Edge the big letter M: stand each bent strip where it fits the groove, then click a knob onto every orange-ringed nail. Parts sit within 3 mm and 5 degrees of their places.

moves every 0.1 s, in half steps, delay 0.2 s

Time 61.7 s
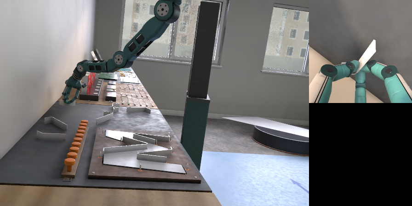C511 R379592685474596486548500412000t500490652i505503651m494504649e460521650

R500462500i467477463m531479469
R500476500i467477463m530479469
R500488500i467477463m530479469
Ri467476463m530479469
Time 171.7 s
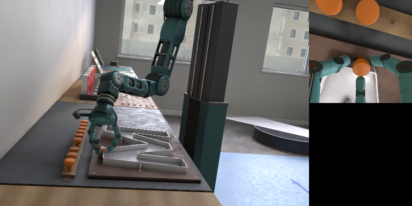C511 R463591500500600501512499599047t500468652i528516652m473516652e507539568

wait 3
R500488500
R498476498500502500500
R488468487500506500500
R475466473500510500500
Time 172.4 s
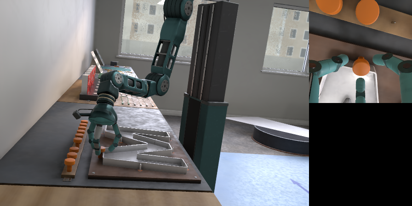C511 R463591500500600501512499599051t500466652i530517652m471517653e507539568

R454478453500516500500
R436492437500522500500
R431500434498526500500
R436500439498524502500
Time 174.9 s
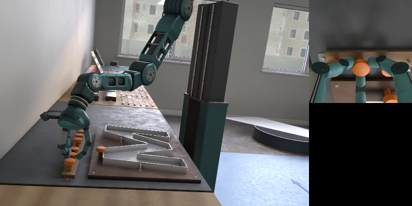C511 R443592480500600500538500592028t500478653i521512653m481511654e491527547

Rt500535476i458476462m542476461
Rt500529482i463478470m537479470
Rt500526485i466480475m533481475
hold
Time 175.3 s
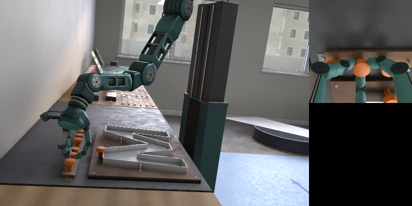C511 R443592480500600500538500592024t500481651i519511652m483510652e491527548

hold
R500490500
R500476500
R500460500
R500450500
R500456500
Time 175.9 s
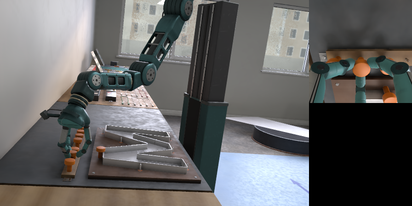C511 R443590480500600500538500592024t500480651i519511652m483510652e491527548

R500470500
R500484500
hold
hold
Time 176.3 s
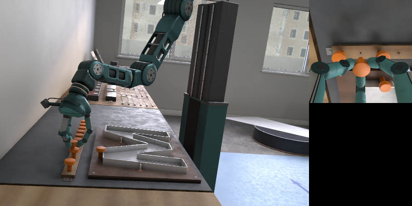C511 R443581480500600500538500592024t500480651i519511652m483510652e491527548

hold
R512500503500494500500
R529500505500488500500
R553502508500480500500
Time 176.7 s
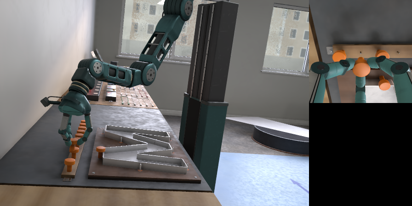C511 R443580480500600500538500593024t500480651i519511652m483510652e491527548

R578500511500470500500
R603500516500462500500
R617500518500456500500t500528483i464479471m536480472
R623502517502452500500t500531480i460477466m539478467
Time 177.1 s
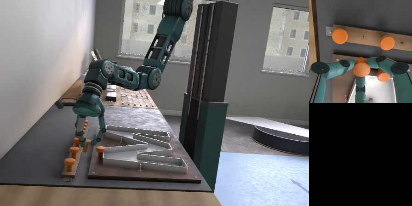C511 R457580482499600500520500598024t500480651i519511652m483510652e497531552

R623502517502450500500t500534477i457476461m542477461
R623502519502452498500t500536475i456475458m543476458
R625502519502452498500m543476458
R625500517502452498500m543476459
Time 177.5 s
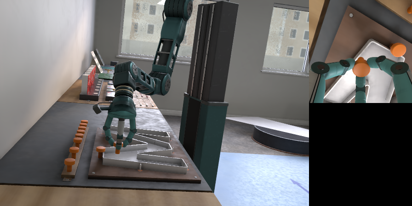C511 R483581486498600500485500599023t500481651i519511652m483510652e508537560

R623500517502452498500
R623502517500452498500
R623502517500452498500
R617502518502454498500
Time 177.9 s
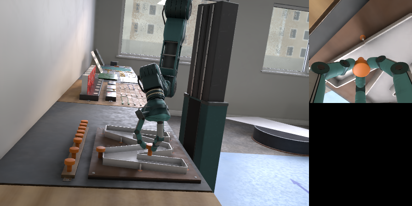C511 R510581489499600501451499587023t500481651i519511652m483510652e516539566

R607502515502458500500
R584508512500468498500
R557516507500478498500
R531520504500488498500t500533477i458476461m542477462
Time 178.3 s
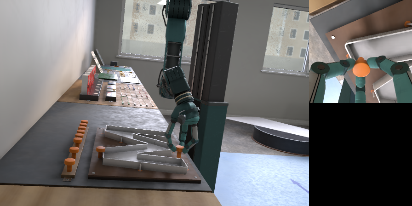C511 R534581493498600501425498566023t500481651i519511652m483510652e521540568

R512518503t500529482i462479469m537480470
R502510502t500525485i465480474m534482475
R500504500m534482475
Ri465480474m534482475
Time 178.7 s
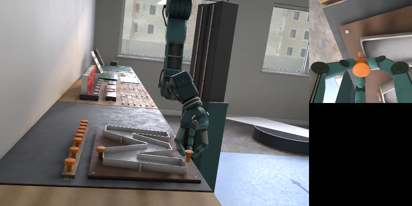C511 R540585494499600500420499560024t500481651i519511652m483510652e523540569

Rm534482475
Rm534482475
R500500498502500500500m534482475
R500502496m534483475
R500508498m534483475
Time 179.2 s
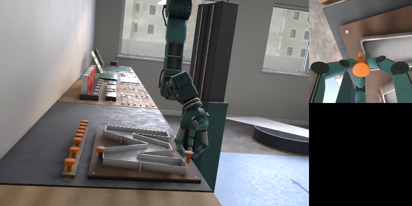C511 R540586494499600500420499561024t500480651i519511652m483510652e522540569

R500514498m534483475
R498520500m534483475
R498522500m534483475
R500524500m534483475
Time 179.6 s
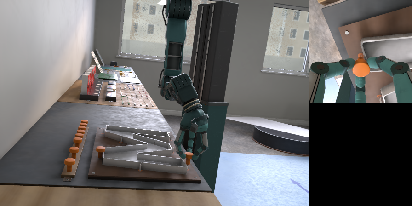C511 R540587493499600501420499561024t500480651i519511652m483510652e523540568

R500524500m534483475
R500522500t500526486m534483475
R498524500t500527484i463479471m536481472
R498530500t500531481i460478466m540479467
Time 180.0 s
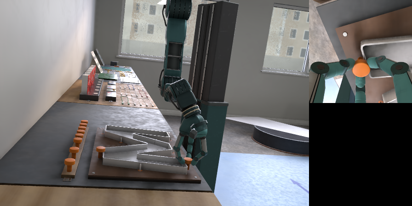C511 R540592493499600501420499561024t500481651i519511652m483510652e522540569

R498534500t500534476i458476462m542476461
R498534500t500536475i457475460m543475459
hold
Ri457475461
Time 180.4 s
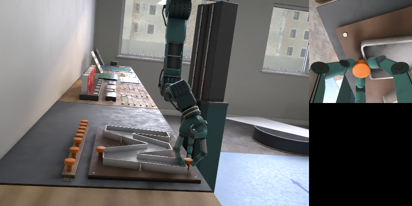C511 R540593493499600500420500561023t500481651i519511651m483510651e522540569

hold
R498530500
R498520500
R498508498
R498500498
R498496498
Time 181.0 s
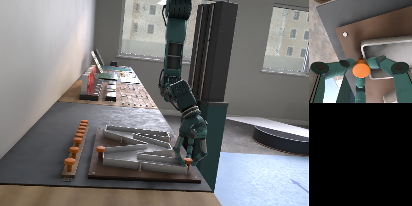C511 R540592493499600500420499561023t500481650i519511651m483510651e522540569

R498496500
hold
hold
Rt500520490i474485484m526485483
Rt500500499i499500500m501500500
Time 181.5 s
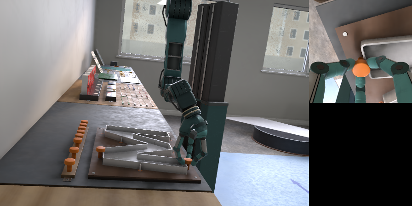C511 R540592493499600501420499561023t500481651i519511651m483510651e522540569

Rt500499500i501500500m499500500
R500498498t500499500
Rt500499499i501500499m499500499
Rt500498499i501501499m499500499
Rt500490500i508505500m491505499
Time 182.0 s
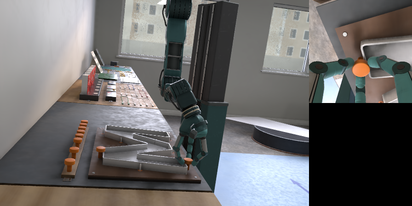C511 R540592493499600501420499561029t500478651i521512652m481511652e522540569

Rt500489502i509505501m488507500
R500500502i507504501m491505500
Rm496502501
hold
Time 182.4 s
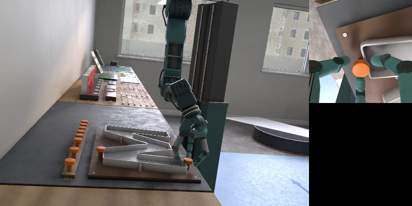C511 R540592493499600501420499561047t500468652i528516652m472516652e522540569

Rt500499500
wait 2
R500488500
R496476499
R481468494500506500500
R463466490500512500500
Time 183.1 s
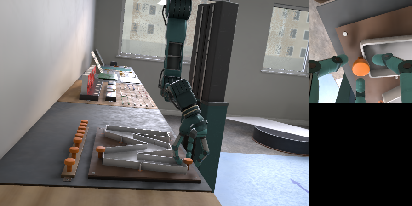C511 R540591493499600501420499561052t500466652i529517652m470517653e522540569

R435476482500520500500
R410490473500528500500
R391498467500534500500
R379500467500538500500
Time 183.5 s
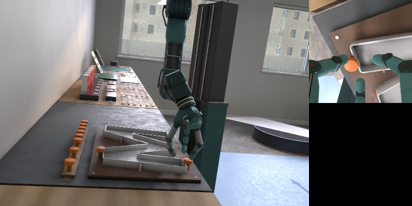C511 R532584491499600501426499567052t500466652i529517652m470517653e521540567

R375500465498540502500
R375500465498540502500
R375500465500540502500
R375500465500540502500
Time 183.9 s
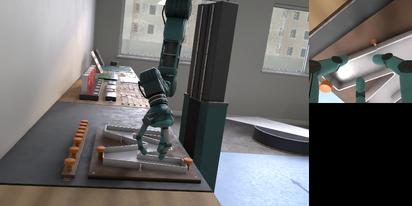C511 R507584484500600501447499585052t500466652i529517652m470517653e515538561

R375500465498540502500
R377498465498538502500
R377498465498538502500
R381498464498538500500
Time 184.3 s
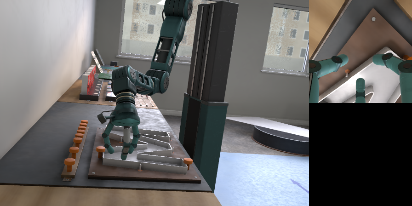C511 R480584476500600501474499597052t500466652i529517652m470517653e505533552

R393500469498534500500
R410500475498528502500
R437504482500520502500
R464508488500512502500
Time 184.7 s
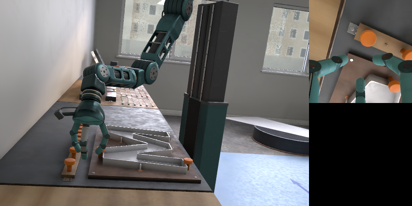C511 R455584469501600500502500600052t500466652i529517652m470517653e492523542

R485510496498506502500
R496508499
R500506500
hold
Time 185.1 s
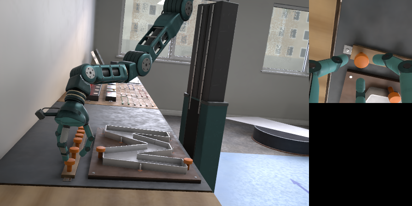C511 R445586467500600500513500599052t500466652i529517652m470517653e486517537

hold
hold
R500512502t500503500i498499500m503498500
R500524502t500505500i496498500m505497500
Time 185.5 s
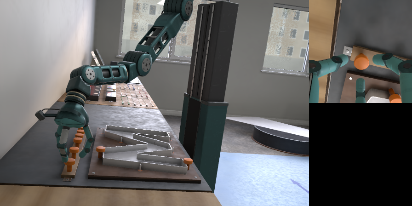C511 R445586467500600500513500599052t500466652i529517652m470517653e486517537

R498526502
R500520500t500505500i496498500m505497500
R500512500t500505500i496498500m505497500
R500506500t500505500i496498500m505497500
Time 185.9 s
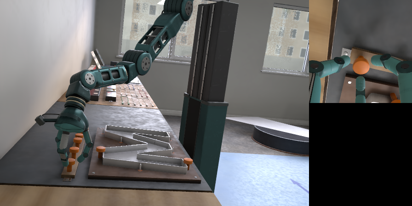C511 R445591467500600500513500599043t500470652i526515652m474515653e485516536

Rt500505500i496498500m505497500
Rt500505500i496498500m505497500
Rt500505500i496498500m505497500
Rt500502500i496498500m501499500
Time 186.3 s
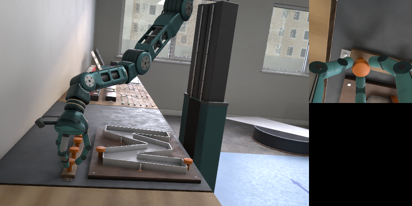C511 R445592467500600500513500599031t500477652i522513652m480512653e485515536

Rt500507497i491495496m511494495
Rt500523488i472484482m529483480
Rt500534477i460477466m541476463
Rt500528483i466480474m535480472
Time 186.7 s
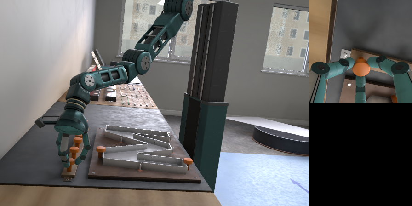C511 R445592467500600500513500599026t500479652i520511652m482510653e485516536

Rt500527484i467481476m534481474
hold
hold
R500490500
R500478500
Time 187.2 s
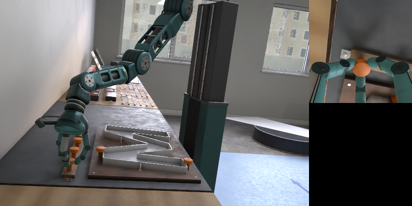C511 R445592467500600500513500599024t500481651i519511652m483510652e485516536

R500460500
R500448502
R500454502
R500470500
